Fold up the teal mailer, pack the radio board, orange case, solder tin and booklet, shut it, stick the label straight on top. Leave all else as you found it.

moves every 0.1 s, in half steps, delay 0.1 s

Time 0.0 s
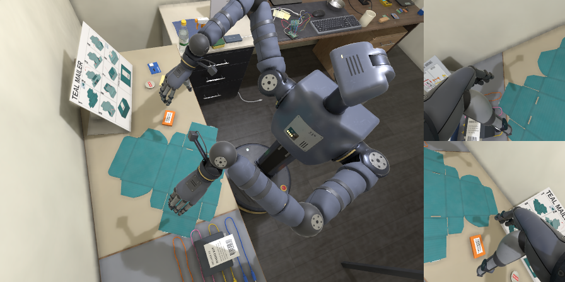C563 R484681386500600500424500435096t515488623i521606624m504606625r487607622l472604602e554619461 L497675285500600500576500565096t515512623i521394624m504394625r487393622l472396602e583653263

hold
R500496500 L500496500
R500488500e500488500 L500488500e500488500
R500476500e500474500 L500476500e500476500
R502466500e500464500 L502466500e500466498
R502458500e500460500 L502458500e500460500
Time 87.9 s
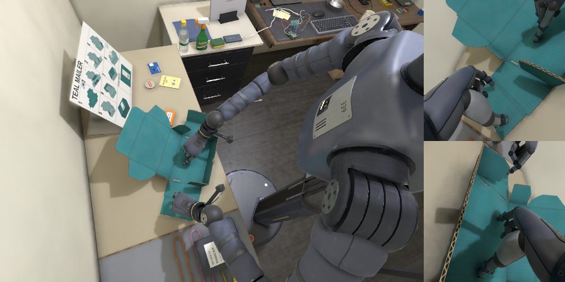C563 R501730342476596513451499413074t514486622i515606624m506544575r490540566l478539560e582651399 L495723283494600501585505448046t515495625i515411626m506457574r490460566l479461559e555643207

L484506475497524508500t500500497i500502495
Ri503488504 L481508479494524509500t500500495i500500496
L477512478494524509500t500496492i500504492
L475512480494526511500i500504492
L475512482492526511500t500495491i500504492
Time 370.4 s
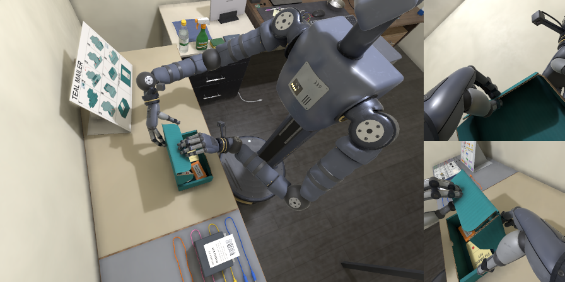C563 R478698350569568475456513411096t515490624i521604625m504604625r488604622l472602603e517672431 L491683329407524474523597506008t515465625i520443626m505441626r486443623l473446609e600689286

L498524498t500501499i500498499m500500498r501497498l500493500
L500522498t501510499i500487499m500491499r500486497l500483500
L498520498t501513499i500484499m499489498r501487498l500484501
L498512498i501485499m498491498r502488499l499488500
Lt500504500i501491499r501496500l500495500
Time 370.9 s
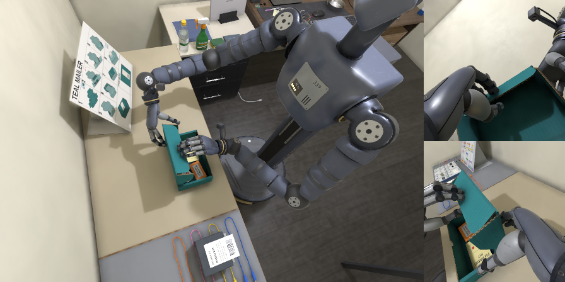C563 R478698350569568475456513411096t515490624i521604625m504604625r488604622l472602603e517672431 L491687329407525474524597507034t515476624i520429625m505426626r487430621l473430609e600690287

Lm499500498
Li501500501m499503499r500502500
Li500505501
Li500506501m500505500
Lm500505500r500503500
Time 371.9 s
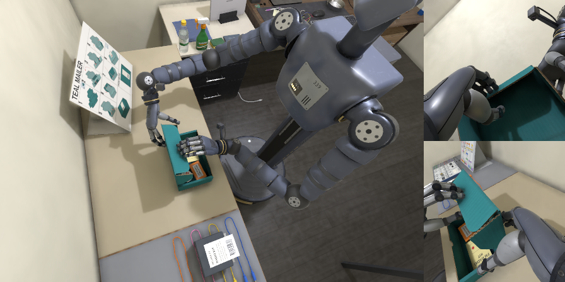C563 R478698350569568475456513411096t515490624i521604625m504604625r488604622l472602603e517672431 L491687329407525474524597507035t515478624i521428626m504427625r487429621l473427609e600690287

hold
Ri501499500
hold
R500500500499498504500 L500504500t500502500i500499499m501503498r500498500l500498500
R502502500496496514500 L506508503501498496500
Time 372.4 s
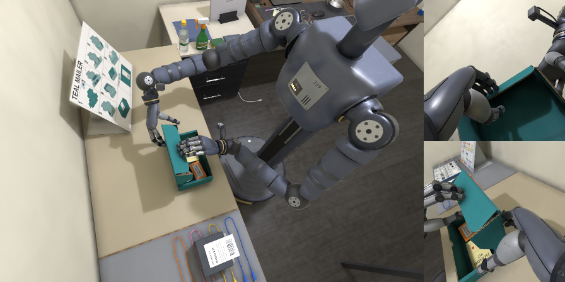C563 R478698350569568475456513411096t515490624i521604625m504604625r488604622l472602603e517672431 L491687329407525474524597507034t515478624i521430626m504428626r487428622l473427609e600690287

R506502503495496519500i500499501 L513510506501498494500t500503500i499496499m501501498r500497500l500496500
R511502506495498519500 L519512507503500492500m500501499e511502498
R515504506493500517500i499500500 L525514508503500492500i500497500m500501499r500498500e515504494
R517504507496500512500 L529516509504500490500l500499500e521508497
R519504507499500508500 L533518511504500488500e524508500
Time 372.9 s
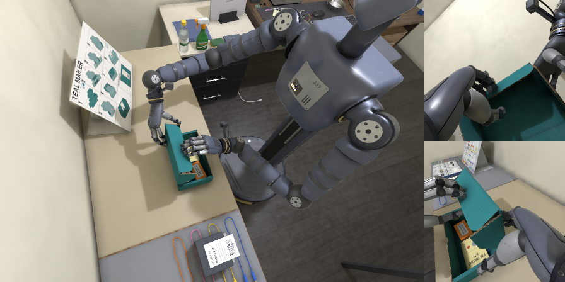C563 R479699351558577473456502410096t515490624i521604625m504604625r488604622l472602603e521675436 L496689330408529474528596508041t515481624i520426625m504424625r487425622l473423609e603691287

R519504507501500506500 L535520512504500486500
R519504507505500509500 L535524512504500485500
R521504505509498518500i501498501 L535528512505500483500m500505500
R521504505512498524500i501497501 L533530509505500483500
R521506505512500526500 L529530509504500485500
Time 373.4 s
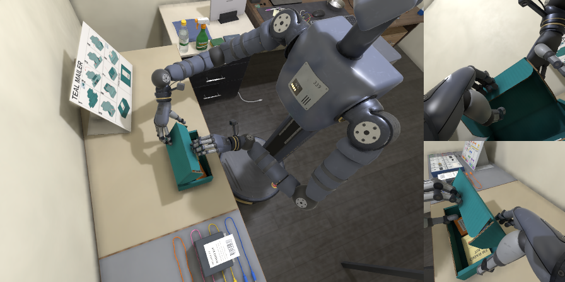C563 R485701353547585477457500410096t515490624i521606624m504604625r488604622l472602603e525677444 L507696334413542475541591512041t515481624i521425625m504425625r487425622l472423609e612693287

R520508503512500524500i500495501 L523530506504498485500m500503500
R518508503513500522500i500495502 L519530505504498485500
R516508503511498520500i500494502 L515526504504500488500m500501500
R512508502510498516500 L512522504502500490500i500500501m500499501
R508508501506500511500i501493502 L506516501501500492500m500497501
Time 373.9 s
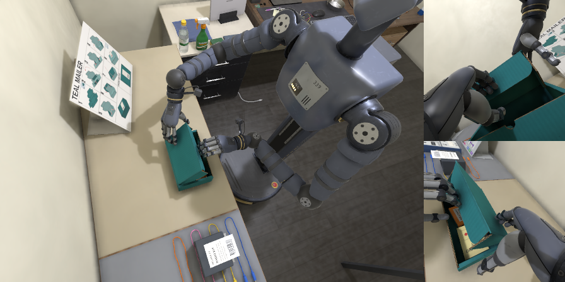C563 R489702355528595486456499410096t515490624i521606624m504604625r488604622l472602603e526677448 L513703336418553476550585515039t515481624i521425625m504428625r487425622l472423609e616695288

R504506501 L500508500
Ri500493502 Lm500498500
hold
Ri500492502
L498502500
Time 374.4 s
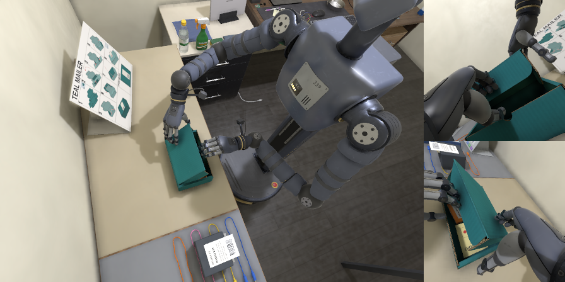C563 R489703355523597488456499410096t515490624i521605624m504604625r488604622l472602603e527677449 L514705337420555477553583516040t515481624i521425626m504425625r487425622l472423609e617695288

R506504501504498503500i500491502 L502506500500500498500
R514508502507498509500i500490502 L508510501501500496500e501498496
R518510503510498516500i501490503 L512518502503498492500
R518514503511498518500i501489503 L510524502504498490500i500498500
R516516501513500520500i501488503 L508526501504500488500
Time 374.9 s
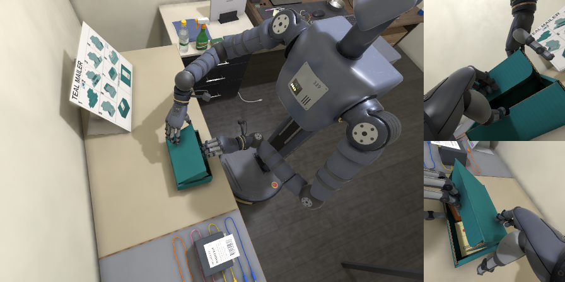C563 R491704355516598491456499410096t515490624i520602625m504604625r488604622l472602603e528677450 L516708337422558477556581517040t515481624i521426626m504425625r487425622l472423609e618695288

R514518500513500520500 L506526501502500490500i500497500m500499500
R512518502510498514500 L502522500501500492500
R510516504507498507500i501489502 L498516500m500497500
Ri502489502 L496510499m500496501
Lm500495501
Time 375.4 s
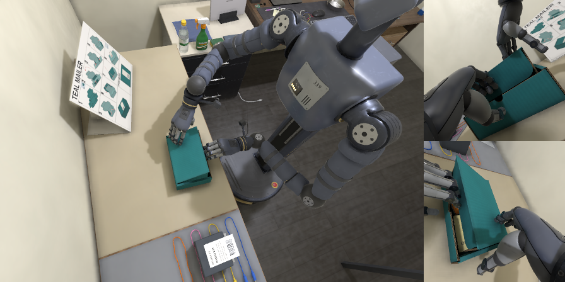C563 R493706355499600498456498410096t515490624i520600626m504604625r488604622l472602603e530678451 L519714338426564478561577518040t515481624i521424625m504428625r487425622l472423609e620696289

hold
Lm500494501
R504510503i503491502 L496498499i501500500
R507512505 L502496500i500501500m500493502
R511514510505502497500 L512494504
R513516508 L521490505
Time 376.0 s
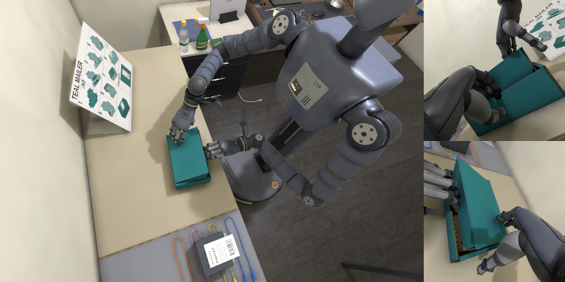C563 R494706356498600498456498410096t515490624i520600626m504604625r488604622l472602603e530678451 L520715338426564478561577518040t515481624i521425625m504426625r487425622l472423609e621696289

R512516504505502497500i503489502 L527486506m500495500
R508516501502504498500i502490502 L533484509e515500494
R506518503502504498500 L537482510m500500499e517500495
R506516503502504498500i500496501 L537480510m500504499e521500497
R504516501502504498500i499496500 L537480510e520500499
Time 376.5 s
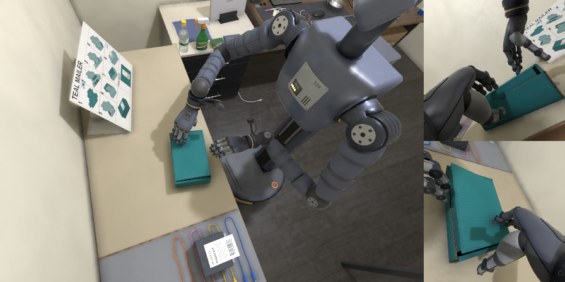C563 R496710356499600499452498412094t515490624i523594627m504604625r488604622l472602603e533680452 L529710341426564478561577518042t515481624i521425625m504422625r487425622l472423609e626696288

R504516501502504498500i499497500 L531484509m500503500
R504514501i498498500 L523486506
R502516502505502497500i498498500 L516490503
R500518502505502497500 L508496501
Ri499498500
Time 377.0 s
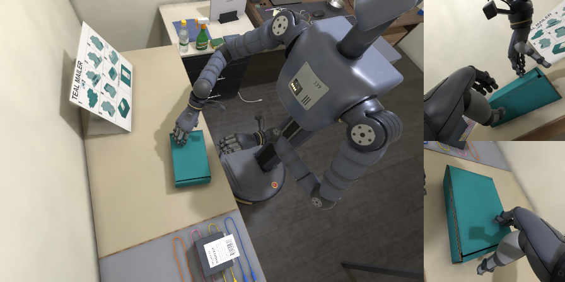C563 R497710356499600498450498413094t515490624i521595627m504604625r488604622l472602603e533681452 L536707342426564478561577518041t515481624i521425625m504425625r487425622l472423609e630696288

R498514502i499497501 L498500500
R496494501i499496501
R496470501
R496450499i500499500
R500444500i501509498
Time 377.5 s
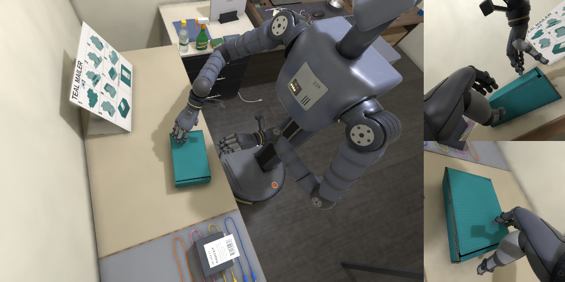C563 R496706357500600500450499414093t515490624i520592627m504604625r488604622l472602603e532680452 L536707342426564478562577518041t515481624i521425625m504425625r487425622l472423609e630696288

R502464500i501511498
hold
R498500500i500504499
hold
R502500500t500502500i500498500m500497500r500498500l500499501 L500498498t500498501i500503500m500503500r500503500l500503500
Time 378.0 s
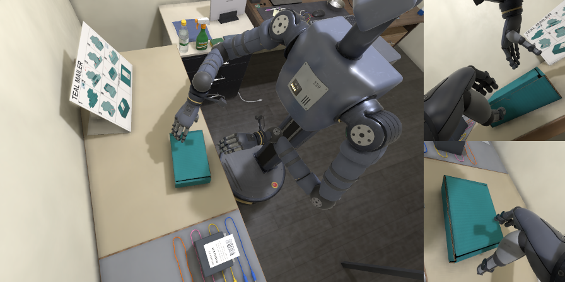C563 R496700357500600500450500414096t515490624i521603625m504604625r488604622l472602603e529678450 L536707342426564478561577518041t515481624i521425625m504425625r487425622l472423609e630696288

R525504496500502500500t500506502i500498501m500499500 L502492474t500497500i500502500m500501500r500504500l500504500
R552512494500506500500t500502500m500498500r500499500 L505486442t501485498i500508499m500504499
R566516490500508500500r500499500 L508480414500498500500t500498500i500501500m500501500e523460429
R571516489500506500500 L510474396t501488497i500507498m500505499e528444415
R560520491500506500500t500499500 L514474389500498502500t499506501i500498500m500501500e536434413
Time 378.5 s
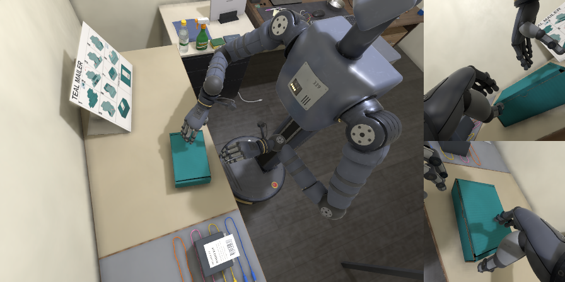C563 R508703355500600500446500416093t515493624i521602626m504602625r488602622l472601604e533682450 L537703328427564478561577519029t516473624i521430625m504428625r487428622l472426609e633691279

R545528495 L516478387t499505501e541424417
R527530498500502500500 L520484388500498502500m500499501e544418426
R510530502 L524488388500496502500i500499501e545412434
R502528500 L527496391e545410444
R500522502 L533502392500498502500e546408455
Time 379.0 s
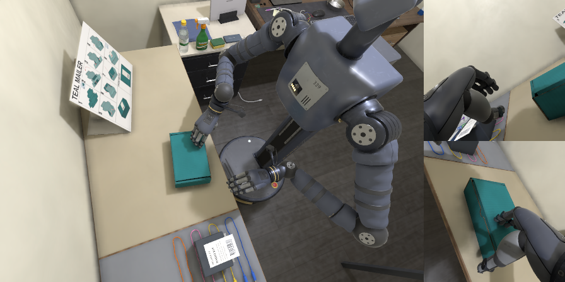C563 R516709354499600499444499417094t515493624i521601626m504601625r488601622l472601604e540686451 L543698296426563476560578520033t515477624i521429625m504429625r487428622l472426609e645669257

R502522502 L539512393e542410464
R500518502 L543520395500496500500
R500506502m500500502 L547526398500496500500
R498492502t500502500i500497500m500498502r500498500 L548528400
R491484505505496497500t500505501i500498500m500496501l500498501 L539530409500498502500
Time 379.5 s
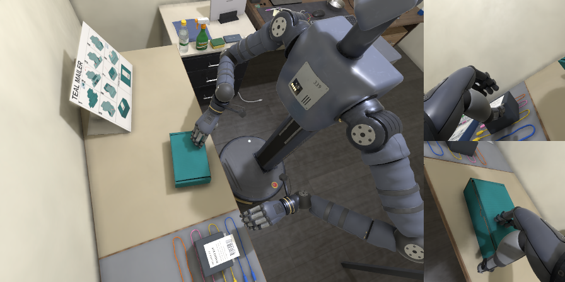C563 R516710354498600498444498417094t515493624i521602626m504602625r488601622l472601604e541686452 L555703267426562475559578521033t515477625i521429626m504429626r487428622l472426609e656645248

R483478507502494498500t500511502i500496501m500494500r500496500l500496502 L526532423
R480482509502492498500t500519502i500492502m500493500 L503534446
R478486511502492498500t500499499i500499500m500498500r500499500l500501500 L481536467498498500500
R476490510500492498500t500496498i500499499m500498500r500496500l500499501 L480524485
R476490510500492500500t500494498i500499498m500497500l500497501
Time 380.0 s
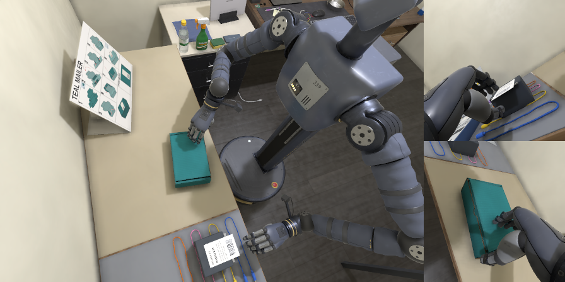C563 R512705356500600500449500414076t515504626i521595627m504595626r488598622l472599605e536683452 L557712251425561474558579521033t515477625i521429626m504429626r487428622l472426609e657643247

R478490511500492500500t500501499i500499499l500496502 L500500500
R480490513500492500500t500504500i500497500m500495500r500496500l500496502
R478490511500490500500t500504500i500495500m500496500r500496500l500495502
R476490508500490500500t500505500i500495500m500495500r500496500l500497501
R476490510500492500500t500505500i500496500m500496500r500496500l500497501
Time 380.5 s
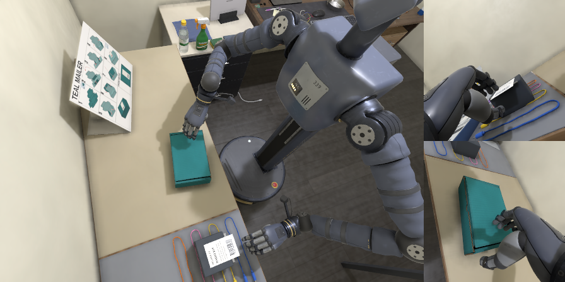C563 R505702359500600500457500410071t515504624i521590626m504589626r488591622l472592608e532678455 L557712251426561473558579521033t515477625i521429626m504429626r487428622l472426609e657644247

R478490511500492500500t500505500i500495500m500495500r500496500l500494501
R480490511500492500500t500504500r500496500
R478490511500492500500t500504500i500496500m500495500r500496500l500494500
R478490511500492500500t500504500i500495500r500496500l500497500
R478490511500492500500t500502500i500499500m500499500r499495500
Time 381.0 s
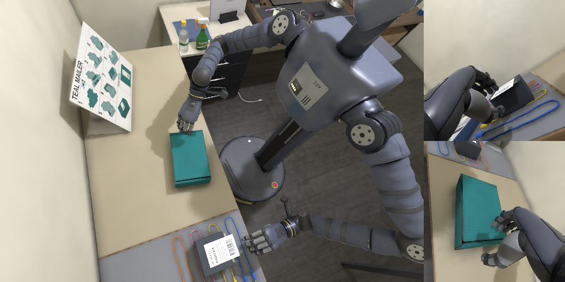C563 R499700362500600500464500407058t515511624i521584625m504582626r488585622l472584609e529674458 L557712251426561473558579521033t515477625i521429626m504429626r487428622l472426609e657644247

R487494506t500511499i500494499m500497499
Rt500502500i500499500m500499500
Rt500509499i500494499m500496499
Rt500496500i500501500m500501500
R500500500m500501500
hold
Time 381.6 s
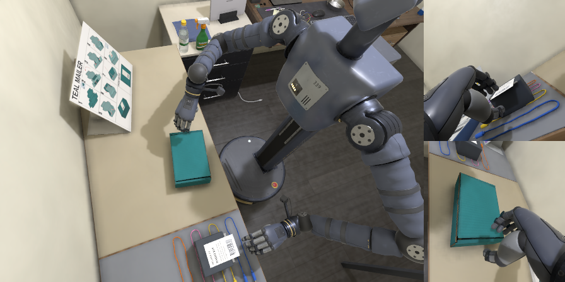C563 R497699363500600500467500406044t515519624i521578625m504579625r487581622l472583609e528673458 L557712251426561473558579521033t515477625i521429626m504429626r487428622l472426609e657644247

hold
R502500500
hold
hold
hold
L481502495
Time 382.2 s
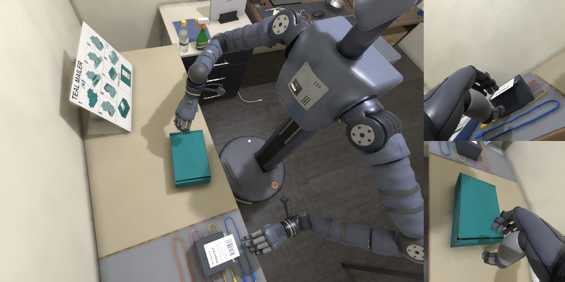C563 R497699363500600500467500406051t515514624i521581625m504580625r487581622l472583609e528673459 L557712251426561473558579521033t515477625i521429626m504429626r487428622l472426609e657644247

L463504488
L458504485
L458504483
L464502486
L469500489
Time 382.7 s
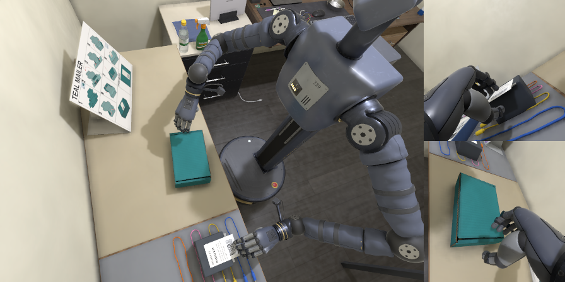C563 R497699363500600500466500406052t515514624i521581625m504580625r487581622l472583609e528673459 L548713248426561473558579521033t515477625i521429626m504429626r487428622l472426609e654649248

L483500493
hold
hold
Lt500495500i500505500m500505500r500504500l500504500
Lt500494500i500506500r500505500l500505500
